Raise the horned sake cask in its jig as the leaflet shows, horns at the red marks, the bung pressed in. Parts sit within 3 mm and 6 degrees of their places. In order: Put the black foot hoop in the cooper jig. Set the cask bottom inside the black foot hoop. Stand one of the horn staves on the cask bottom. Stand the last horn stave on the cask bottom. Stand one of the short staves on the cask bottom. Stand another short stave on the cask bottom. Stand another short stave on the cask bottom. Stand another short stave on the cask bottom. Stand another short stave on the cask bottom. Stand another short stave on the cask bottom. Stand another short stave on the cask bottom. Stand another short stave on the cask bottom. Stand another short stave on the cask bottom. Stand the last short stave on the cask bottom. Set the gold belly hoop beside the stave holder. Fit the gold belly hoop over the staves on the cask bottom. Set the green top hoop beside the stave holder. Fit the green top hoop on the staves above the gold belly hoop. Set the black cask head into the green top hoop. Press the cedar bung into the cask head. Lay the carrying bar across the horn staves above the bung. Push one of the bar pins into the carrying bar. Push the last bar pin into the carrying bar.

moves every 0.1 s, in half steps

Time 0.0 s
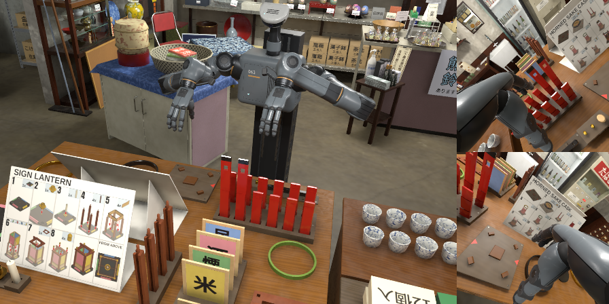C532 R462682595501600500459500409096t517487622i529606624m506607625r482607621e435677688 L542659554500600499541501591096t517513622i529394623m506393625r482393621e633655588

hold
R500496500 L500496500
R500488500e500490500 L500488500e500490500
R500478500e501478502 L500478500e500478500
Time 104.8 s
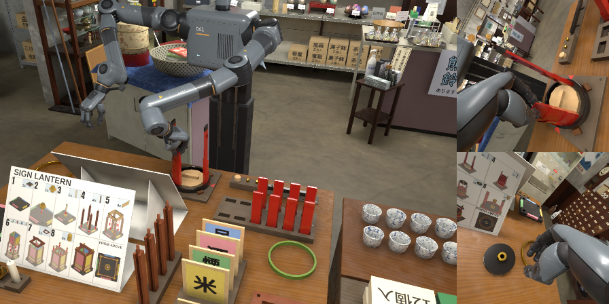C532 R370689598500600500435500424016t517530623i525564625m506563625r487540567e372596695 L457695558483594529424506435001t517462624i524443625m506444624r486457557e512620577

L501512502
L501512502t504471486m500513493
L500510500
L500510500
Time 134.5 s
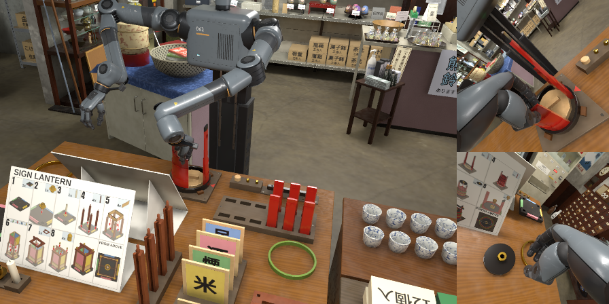C532 R370689598500600500435500424016t517530623i525564625m506563625r487540567e371596695 L465700555491599510471507405010t516467623i525440625m506440624r486457556e524618572

Lt500503500r500503506
Lr500502507
Lr500501506
Lr500500504
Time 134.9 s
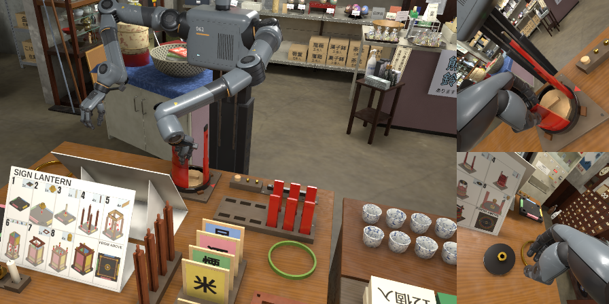C532 R370689598500600500435500424016t517530623i525564625m506563625r487540567e371596695 L465700555491599510471507405016t516469623i525437625m506437624r487460564e524618572

Lr500500503
hold
hold
L502488499
L503476497
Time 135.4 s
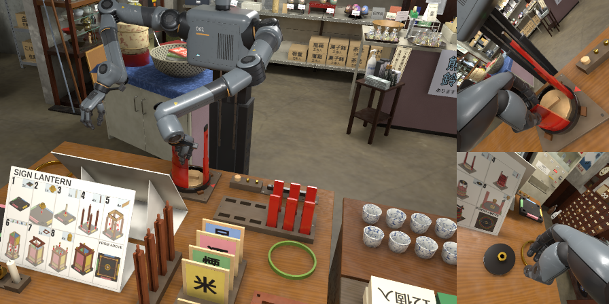C532 R370689598500600500435500424016t517530623i525564625m506563625r487540567e371596695 L465699555491599510471507405016t516469623i525437625m506437624r487460567e524617572

L504456493
L507444490498498501500t501503500i500497500m500497500
L510450485482486501500
L512466484466472503500e576440481
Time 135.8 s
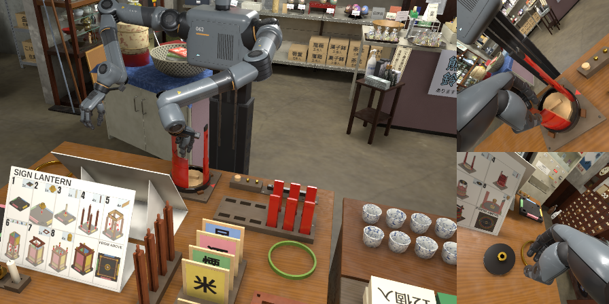C532 R370689598500600500435500424016t517530623i525564625m506563625r487540567e371596695 L466689552491599503475501403020t517471623i525435625m506435624r487460567e531611569

L513482486464456506500
L511494489468444511500
L509500489473438514500
L509502487476436517500e574470504
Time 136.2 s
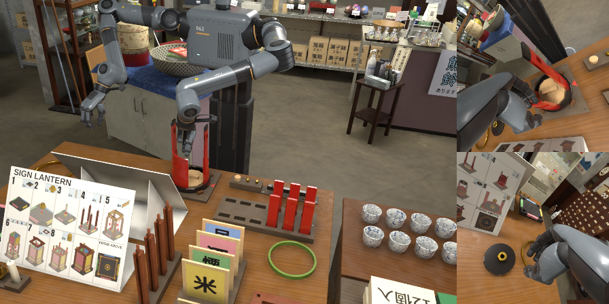C532 R370689598500600500435500424016t517530623i525564625m506563625r487540567e371596695 L468687548488596474514476404022t517472623i525434625m506434624r487460567e549601567

L510504485479436520500e571472509
L512504484480436524500e566472513
L514506484485436527500e560482514
L514506482490436530500
